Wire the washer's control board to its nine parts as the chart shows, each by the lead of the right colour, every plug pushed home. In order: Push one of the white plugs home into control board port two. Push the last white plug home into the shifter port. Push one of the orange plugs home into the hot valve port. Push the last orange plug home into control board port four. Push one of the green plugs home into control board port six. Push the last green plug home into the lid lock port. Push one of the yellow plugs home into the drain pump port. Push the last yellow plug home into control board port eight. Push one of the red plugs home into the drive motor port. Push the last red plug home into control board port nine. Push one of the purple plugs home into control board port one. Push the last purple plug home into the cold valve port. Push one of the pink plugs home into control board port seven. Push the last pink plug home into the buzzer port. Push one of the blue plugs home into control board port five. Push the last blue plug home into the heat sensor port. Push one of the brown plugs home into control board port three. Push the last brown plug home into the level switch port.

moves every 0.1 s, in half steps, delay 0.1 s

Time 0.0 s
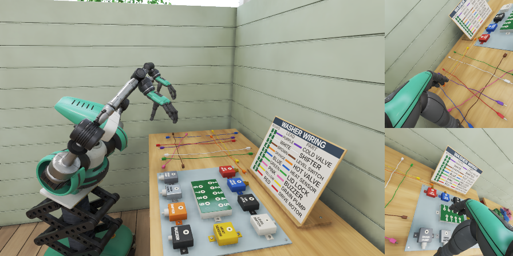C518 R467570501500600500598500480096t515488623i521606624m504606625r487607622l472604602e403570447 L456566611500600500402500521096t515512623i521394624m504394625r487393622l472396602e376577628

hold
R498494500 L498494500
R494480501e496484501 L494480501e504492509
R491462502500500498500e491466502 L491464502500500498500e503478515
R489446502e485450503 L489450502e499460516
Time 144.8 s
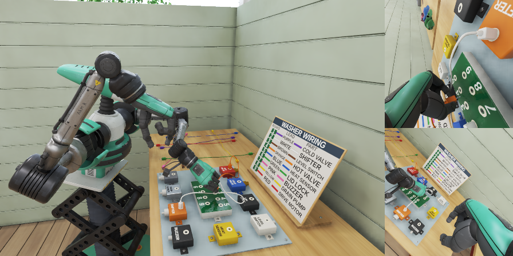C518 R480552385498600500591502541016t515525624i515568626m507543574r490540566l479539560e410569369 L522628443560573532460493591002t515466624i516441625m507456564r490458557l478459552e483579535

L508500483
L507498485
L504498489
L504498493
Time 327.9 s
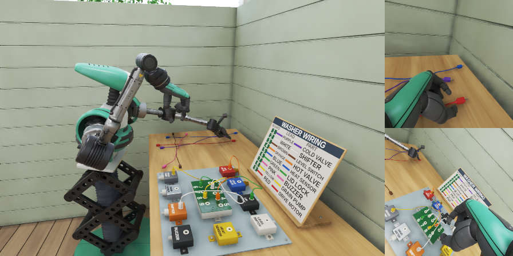C518 R487552442501600500584500554015t515526625i515568625m507544574r490540566l479539559e424573413 L566637615570571510514500401015t515475624i515432625m507457574r490460566l479460559e460597623

L533524509500502500500
L523524507
L514522503
L506514499
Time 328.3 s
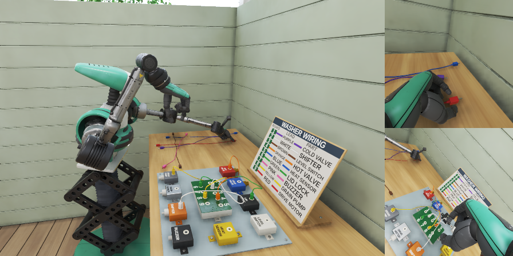C518 R487552442501600500584500554015t515526625i515568625m507544574r490540566l479539559e424573413 L571642616570571509513500401015t515475624i515432625m507457574r490460566l479460559e462598617

L502508500
hold
L500502500
hold
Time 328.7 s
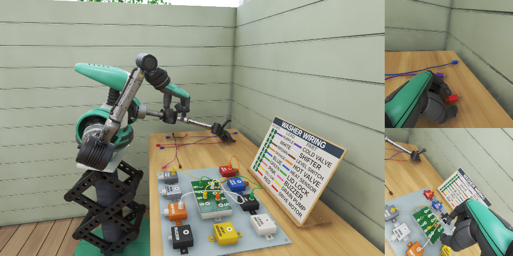C518 R487552442501600500584500554015t515526625i515568625m507544574r490540566l479539559e424573413 L571643616570571509513500401015t515475624i515432625m507457574r490460566l479460559e462599616

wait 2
L500498500t500495500i500504500
L502498502500498500500
Lt500495500i500504500
Lt500496500i500504500
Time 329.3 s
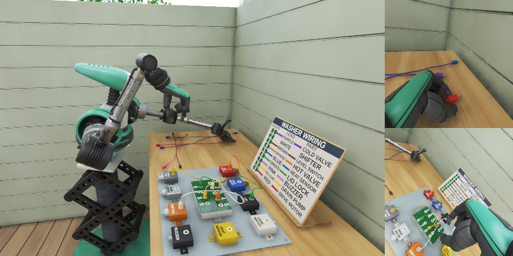C518 R487552442501600500584500554015t515526625i515568625m507544574r490540566l479539559e424573413 L572643616570571510514500401009t515471624i515435625m507457574r490460566l479460559e462599615

Lt500496500i500504500
Lt500496500i500504500
Lt500496500i500505500
Lt500498500i501505500
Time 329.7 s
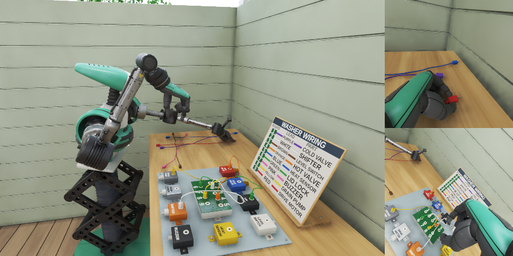C518 R487552442501600500584500554015t515526625i515568625m507544574r490540566l479539559e424573413 L572643616570571510514500401004t515467625i515439625m507457574r490460566l479460559e462599615

Lt501495498i501505498m500500499
Lt501488496i502511496m500500497r500500497l500500498
Lt502482493i503515493
Lm500500497r500500497l501500497
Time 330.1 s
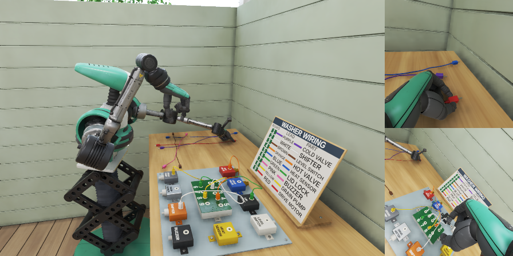C518 R487552442501600500584500554015t515526625i515568625m507544574r490540566l479539559e424573413 L572643616570571510514500401002t515465624i516441625m507457573r490460564l479460558e462599615

L500498500i502515494m500500497r500500497
L500494500t502484495i502516494m500500497r500500497l501500498
L496486499502502500500t502485495m500500497r500500497l500500498
L490476498
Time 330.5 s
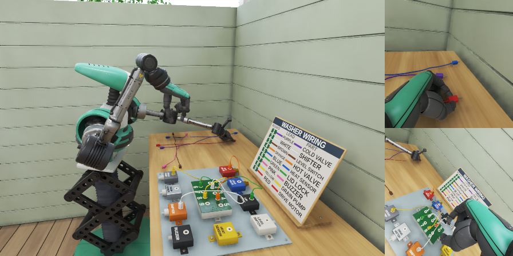C518 R487552442501600500584500554015t515526625i515568625m507544574r490540566l479539559e424573413 L572643616570571510514500401001t515464624i516441625m507457569r490460561l479460556e462598616

L482466496500506498500m500500497r500499497l500500498
L475456493498510498500e480484555
L463446490498516498500m500500497r500499498l500499498e473478570
L455434489501520496500
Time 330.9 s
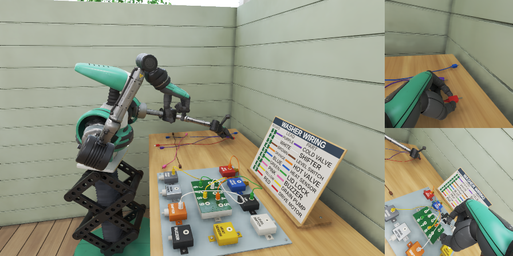C518 R487553442501600500584500554015t515526625i515568625m507544574r490540566l479539559e424573413 L568635615571570506509500400001t515464624i517441625m507456566r490460558l479460553e459596626

L445422489501524496500m500499498r499499498l500499498
L436412485499526496500
L426406483499530494500e441466580
L419400479497534493500m500499499r500498499l500499499
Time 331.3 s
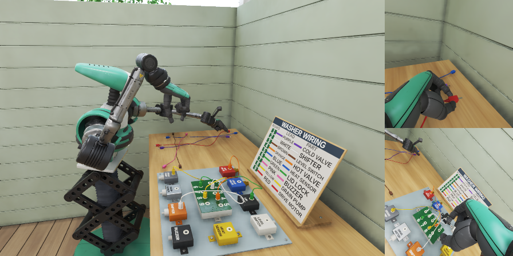C518 R487552442501600500584500554015t515526625i515568625m507544574r490540566l479539559e424573413 L556619612574567495492500400001t515464624i517441625m507456564r490459556l478459551e449590642

L415396478497536493500
L415394478497538493500
L415394478497538493500
L415394478497538495500e420464551
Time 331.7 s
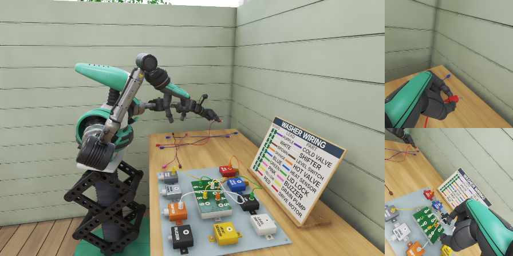C518 R487552442501600500584500554015t515526625i515568625m507544574r490540566l479539559e424573413 L539598607574563476468501405001t515464624i517441625m507455563r490457556l478458551e434584655

L415392478495538495500e422462541
L415392478495536495500e423466535
L417390479495536495500
L417390479495534495500
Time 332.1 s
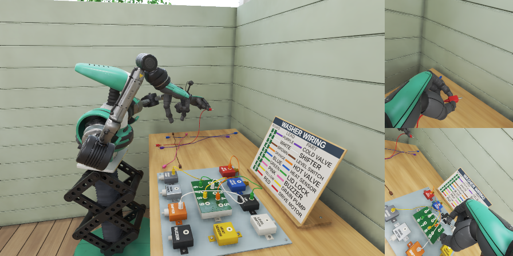C518 R487552442501600500584500554015t515526625i515568625m507544574r490540566l479539559e424573413 L522577602568560457446501416001t515464624i517441625m507455563r490457556l478458551e419577662

L419388479495532495500
L421388478495532495500
L423386478495530497500
L422384480495528497500
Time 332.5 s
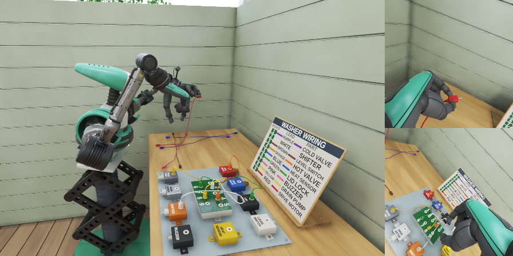C518 R487552442501600500584500554015t515526625i515568625m507544574r490540566l479539559e424573413 L505555598559556442429501429001t515464624i517441625m507455563r490457556l478458551e411574663

L427382479495528497500t504484495
L433382480495526497500e522472490
L438382483495524497500e536462483
L446384485496520497500e547460479
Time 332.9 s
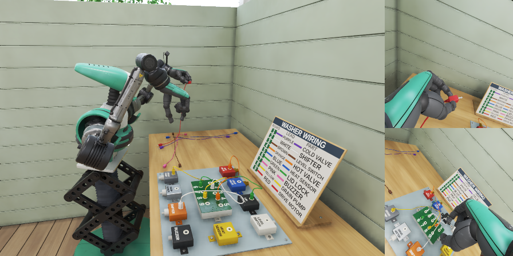C518 R487552442501600500584500554015t515526625i515568625m507544574r490540566l479539559e424573413 L490532593549553431418500442002t516464624i517441625m507455563r490457556l478458551e415568662

L456390485496518499500e553452472
L467394483498518500500
L478406477500518500500
L490418467502516500500
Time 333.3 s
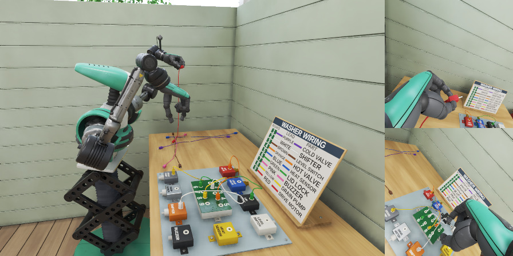C518 R487552442501600500584500554015t515526625i515568625m507544574r490540566l479539559e424573413 L482510590540552425412500453001t517464624i517441625m507455563r490457556l478458551e426558655

L505430456502518500500
L518444444504518501500
L528460432508520502500
L535476421510522502500t501484494
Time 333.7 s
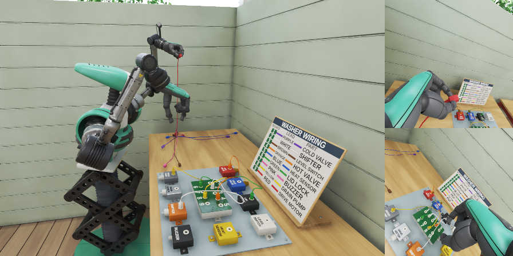C518 R487552442501600500584500554015t515526625i515568625m507544574r490540566l479539559e424573413 L483497581530555422406500465001t517464624i517441625m507455563r490457556l478458551e436547644

L539494412512526502500e540472445
L544512405514530503500e539482447
L543528401516532501500
L541542400516534501500
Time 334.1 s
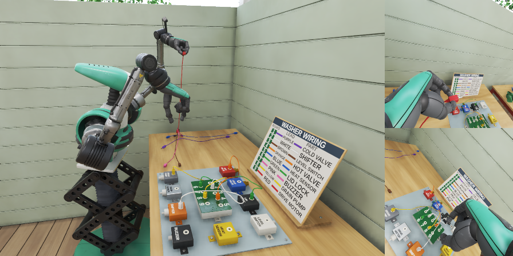C518 R487552442501600500584500554015t515526625i515568625m507544574r490540566l479539559e424573413 L490498563513563423401500484001t516464624i517441625m507455563r490457556l478458551e444543633

L536554405518534502500
L531564410518536500500
L521576417521536498500
L515582419523538497500
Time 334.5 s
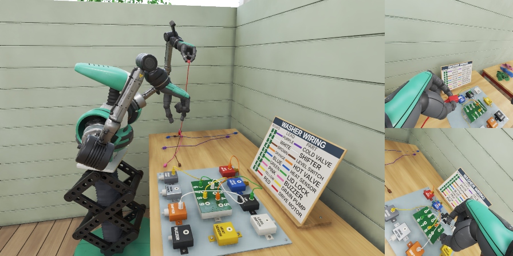C518 R487552442501600500584500554015t515526625i515568625m507544574r490540566l479539559e424573413 L496510544494572431400500508001t516464624i517441625m507455563r490457556l478458551e453546623

L507586418524540495500e530522461
L499588416526542493500
L493588413527544489500
L488586408527546487500
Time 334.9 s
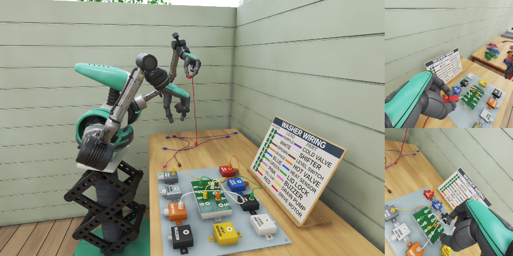C518 R487552442501600500584500554015t515526625i515568625m507544574r490540566l479539559e424573413 L497528528480584449407500536001t516464624i517441625m507455563r490457556l478458551e459550614

L484584401526546485500
L481580396526546483500
L478578389525548479500e515508417
L477574385523548476500e508504412
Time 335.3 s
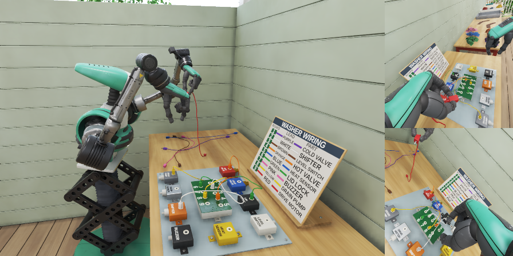C518 R487552442501600500584500554015t515526625i515568625m507544574r490540566l479539559e424573413 L493545509477593473424499565001t516464624i517441625m507455563r490457556l478458551e464553599

L475574383521548476500e500502408
L475574385518548473500e493492413
L477576391516548471500e482478427
L477578401513548468500e478470440
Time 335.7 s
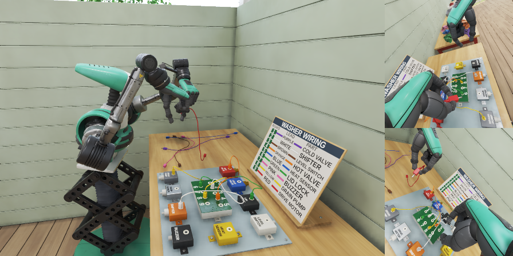C518 R487553442500600500584500554015t515526625i515568625m507544574r490540566l479539559e424573413 L489561486488599494450499587001t516464624i517441625m507455563r490457556l478458551e462551581

L479590414510548469500e477476452
L483596425506548469500e482484460
L487602436504548468500e492504468
L488612449501548467500e508530481
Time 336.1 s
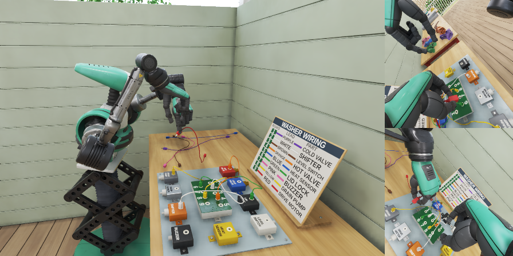C518 R487552442501600500584500554015t515526625i515568625m507544574r490540566l479539559e424573413 L486580469509600503482499598001t516464624i517441625m507455563r490457556l478458551e459549571

L488616461498546469500e520552494
L491620476498542471500e524566501
L495616485497536475500e524566505
L496608491496530479500e519558506
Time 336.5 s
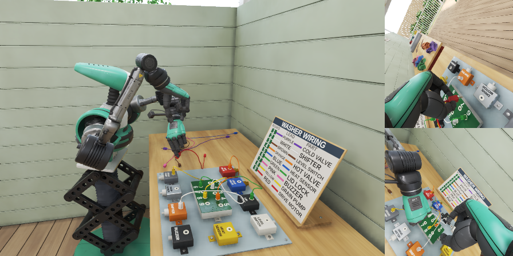C518 R487552442501600500584500554015t515526625i515568625m507544574r490540566l479539559e424573413 L484603461530595497514499599001t516464624i517441625m507455563r490457556l478458551e463560570

L497592493495526485500e517562508
L496578497497520487500e514566509
L498564500498514491500e511564506
L498548500497508493500e507548507
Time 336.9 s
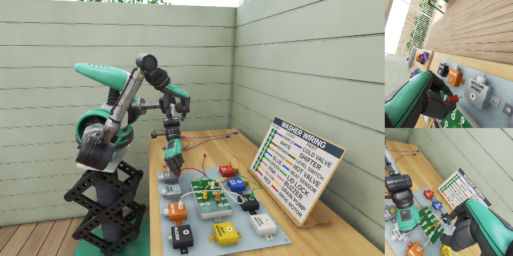C518 R487552442501600500584500554015t515526625i515568625m507544574r490540566l479539559e424573413 L484621460539592489530499595001t516464624i517441625m507455563r490457556l478458551e466573571

L500534500498504498500
L500520500
L498510500
hold
